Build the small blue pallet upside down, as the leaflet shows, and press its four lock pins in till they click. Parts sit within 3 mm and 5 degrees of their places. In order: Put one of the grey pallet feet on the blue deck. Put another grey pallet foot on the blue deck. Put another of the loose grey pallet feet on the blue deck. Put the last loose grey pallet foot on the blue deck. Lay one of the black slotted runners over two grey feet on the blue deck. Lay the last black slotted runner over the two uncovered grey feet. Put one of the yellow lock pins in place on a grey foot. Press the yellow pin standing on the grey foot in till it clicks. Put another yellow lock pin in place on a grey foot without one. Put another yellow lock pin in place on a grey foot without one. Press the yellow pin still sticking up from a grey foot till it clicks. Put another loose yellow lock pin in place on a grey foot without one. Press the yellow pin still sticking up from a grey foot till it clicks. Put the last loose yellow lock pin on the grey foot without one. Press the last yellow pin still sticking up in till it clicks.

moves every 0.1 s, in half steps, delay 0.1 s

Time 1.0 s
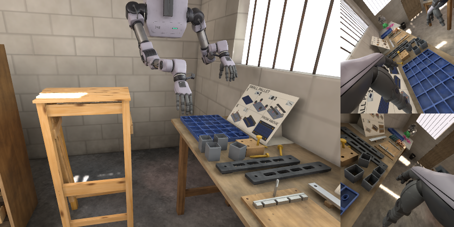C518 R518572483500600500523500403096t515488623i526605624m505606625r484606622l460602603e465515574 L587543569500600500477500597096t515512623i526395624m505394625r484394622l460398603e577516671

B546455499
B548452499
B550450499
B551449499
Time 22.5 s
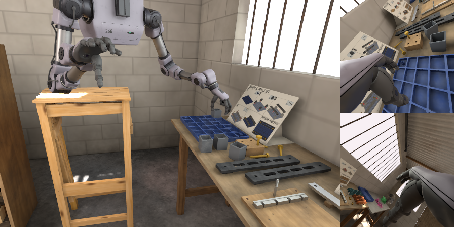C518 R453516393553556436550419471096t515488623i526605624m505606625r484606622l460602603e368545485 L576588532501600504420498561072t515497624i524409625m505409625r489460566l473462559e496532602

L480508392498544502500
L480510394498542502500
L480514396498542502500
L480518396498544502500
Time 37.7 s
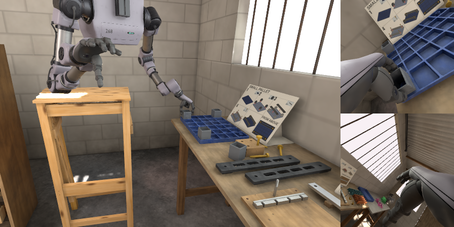C518 R453516393553556436550419471096t515488623i526605624m505606625r484606622l460602603e368545484 L531607579500600500403500477054t515490624i523420625m505420625r488457555l472459551e454520623

L500494500t501505500i501493500m500493500r500501503l500501502
L500480500t501507500i501491500m500491500r500501505l501502505
L500464496500504500500i501492500m500492500r500501505l501503505
L503454477500516504500t500503500r500501505l501502506
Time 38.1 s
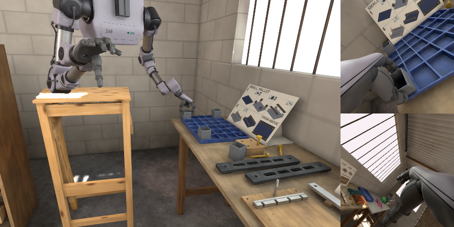C518 R453516393553556436550419471096t515488623i526605624m505606625r484606622l460602603e368545484 L531605579500600500403499477065t515494624i524414625m505414625r488458558l472460553e455519624

L505454457503530510500r500501505
L508464433504540514500r500501505l500500503
L509476420502542514500
L508488425501538512500
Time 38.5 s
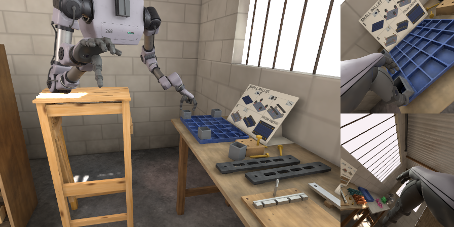C518 R453516393553556436550419471096t515488623i526605624m505606625r484606622l460602603e368545484 L531597571494600502400494495072t515497624i524410625m505410625r489459564l473463559e459517626

L505496441501530510500
L502500468501518506500
L501500490
hold
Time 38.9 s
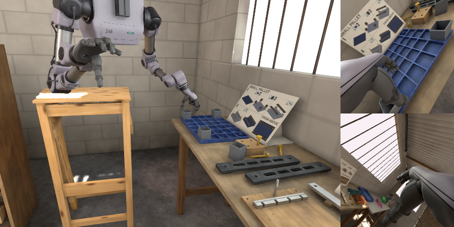C518 R453516393553556436550419471096t515488623i526605624m505606625r484606622l460602603e368545485 L533595559488599504402488516072t515497624i524410625m505410625r489460566l473462559e460524620

hold
hold
B506499500
B516497500
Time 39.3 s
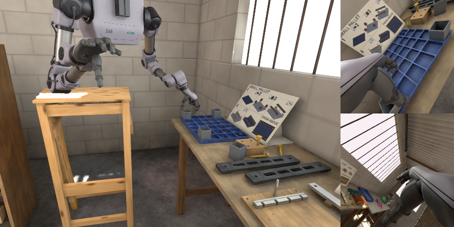C518 R453516393553556436550419470096t515488623i526605624m505606625r484606622l460602603e368545484 L532595559488599504402487516072t515497624i524410625m505410625r489460566l473462559e460524620

B528494500
B539492500
B549490501
B557488501
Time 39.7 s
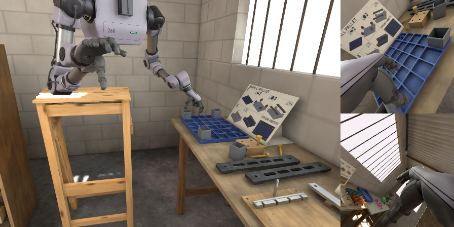C518 R459516382553556436550419470096t515488623i526605624m505606625r484606622l460602603e373545476 L539595549488599504402487516072t515497624i524410625m505410625r489460566l473462559e466524612

B561487501
B565486500
L500500500 B569486501
B568486501
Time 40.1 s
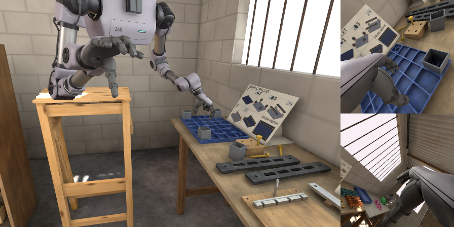C518 R474516360553556436550419471096t515488623i526605624m505606625r484606622l460602603e387545454 L553595526488599504402487516072t515497624i524410625m505410625r489460566l473462559e479524590

B565487501
B560488500
B554489500
B546491501
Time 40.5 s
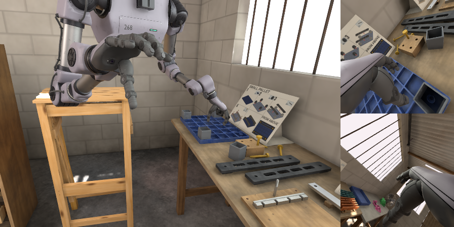C518 R489516337553556436550419471096t515488623i526605624m505606625r484606622l460602603e402545431 L567595503488599504402487516072t515497624i524410625m505410625r489460566l473462559e494524567

B536493501
B524495500
B512497500
hold
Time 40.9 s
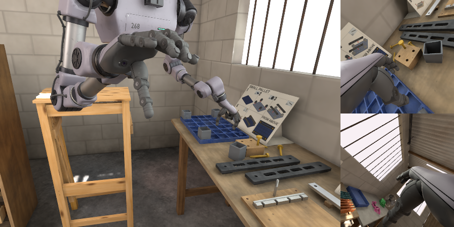C518 R496516325553556436550419471096t515488623i526605624m505606625r484606622l460602603e410545417 L575595491488599504402487516072t515497624i524410625m505410625r489460566l473462559e502524553

hold
hold
hold
hold
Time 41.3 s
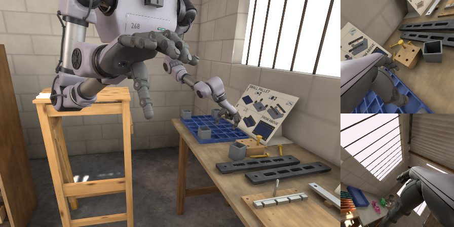C518 R496516325553556437550419471096t515488623i526605624m505606625r484606622l460602603e411545416 L575595492488599504402487515072t515497624i524410625m505410625r489460566l473462559e502524552

hold
L502498496500502500500
L505492469498518498500
L507486437495536494500
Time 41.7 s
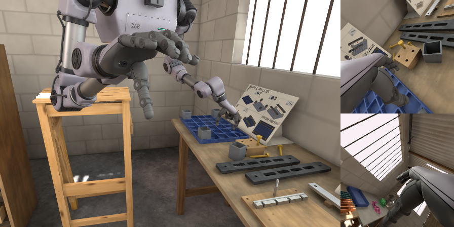C518 R496516325553556436550419471096t515488623i526605624m505606625r484606622l460602603e411545416 L575595491488599504402488517072t515497624i524410625m505410625r489460566l473462559e502524552

L510490408493550493500
L514498394493558493500
L515508388493562493500
L516516390491562493500
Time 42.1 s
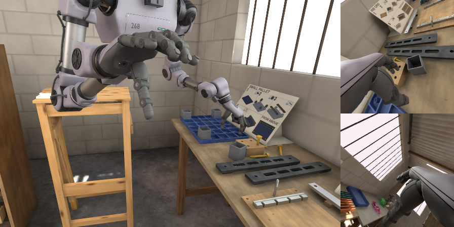C518 R496516325553556436550419471096t515488623i526605624m505606625r484606622l460602603e411545416 L578594472495600503415494552072t515497624i524410625m505410625r489460566l473462559e501532542

L512522410493552495500
L508522433493540495500
L504516461496524496500
hold
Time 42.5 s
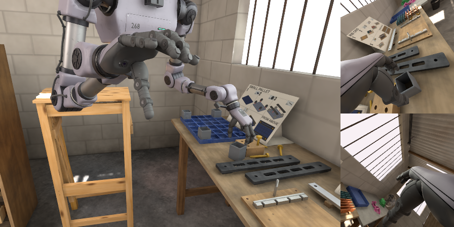C518 R496516325553556436550419471096t515488623i526605624m505606625r484606622l460602603e411545416 L580598454500600500437500577072t515497624i524410625m505410625r489460566l473462559e505540527

hold
hold
hold
hold
L500500502
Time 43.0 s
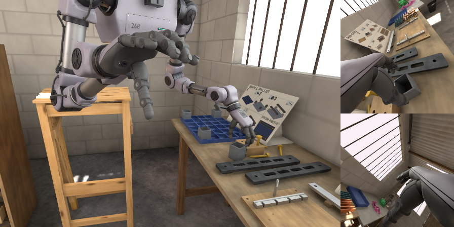C518 R496516325553556436550419471096t515488623i526605624m505606625r484606622l460602603e411545416 L580598454500600500438500578072t515497624i524410625m505410625r489460566l473462559e505541526

hold
hold
hold
L500522500
L500544502
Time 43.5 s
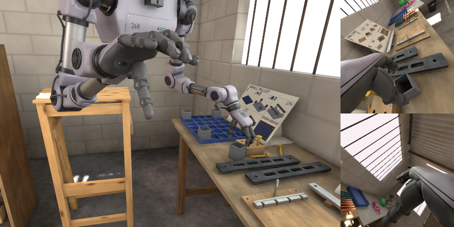C518 R496516325553556436550419471096t515488623i526605624m505606625r484606622l460602603e411545416 L580598454500600500438500578072t515497624i524410625m505410625r489460566l473462559e505541526

L498552500
L500544500
L500528500
hold
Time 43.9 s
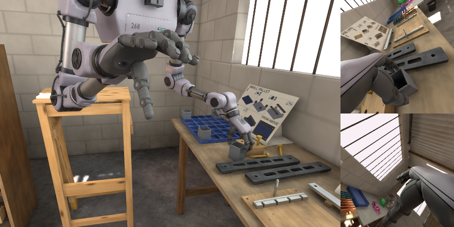C518 R496516325553556436550419471096t515488623i526605624m505606625r484606622l460602603e411545416 L580607454500600500438500578072t515497624i524410625m505410625r489460566l473462559e505542523

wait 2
Lt500498500i500502500m500502500
Lt500495500i500505500m500505500
hold
Lt500495500i500505500m500505500
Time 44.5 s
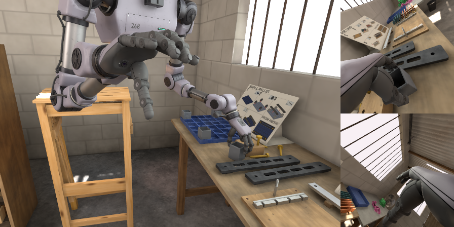C518 R496516325553556436550419471096t515488623i526605624m505606625r484606622l460602603e411545416 L580608454500600500438500578069t515496624i524412625m505412625r489460566l473462559e505542523

Lt500496500i500505500m500505500
L500502500t500496500i500505500m500505500
Lt500496500i500505500m500505500
L500500500t500496500i500505500m500505500
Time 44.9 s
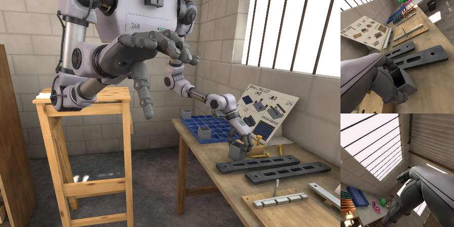C518 R496516325553556436550419471096t515488623i526605624m505606625r484606622l460602603e411545416 L580609454500600500438500578057t515490624i524418625m505418625r489460566l473462559e505542523

Lt500501500i500505500m500505500
Lt500494500i500502500m500502500
Lt501481498i500507499m500507498r500500498l500500498
Lt502468494i499512498m500511496r500500497
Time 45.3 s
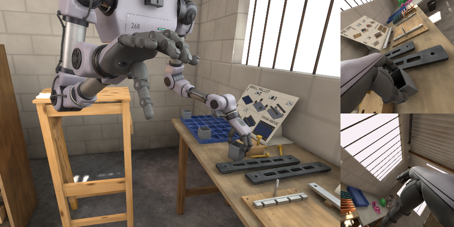C518 R496516325553556436550419471096t515488623i526605624m505606625r484606622l460602603e411545416 L580609454500600500438500578053t515490625i523422626m505422626r489460566l473462559e505542523

Lt502467493i499515498m500514496l500500497
Lt502467492i499517497m500517495r500500497
L500496500i499518497r500500497l500500498
L500474500t503468492l500500498
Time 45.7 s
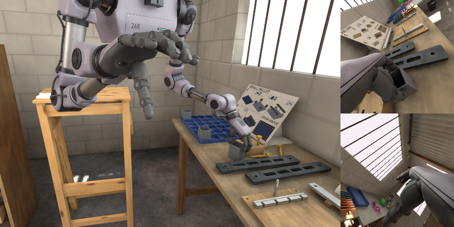C518 R496516325553556436550419471096t515488623i526605624m505606625r484606622l460602603e411545416 L580609454500600500438500578050t514486624i523422626m505421625r489459562l473462556e505542523

L500446502500496500500r500500497l500500498
L505418507500482500500
L510404519500466500500r500499497l500499498
L521412546500456500500
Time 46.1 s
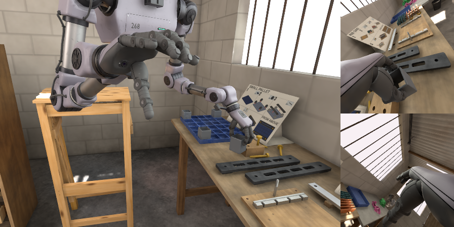C518 R496516325553556437550419471096t515488623i526605624m505606625r484606622l460602603e411545416 L581596455500600499431500573050t514486624i523422626m505421625r488459559l473462554e504541526

L532436571502452500500
L541464592502450500500t504467493r500499498l500499498
L544490600500450500500
L544512602500450500500
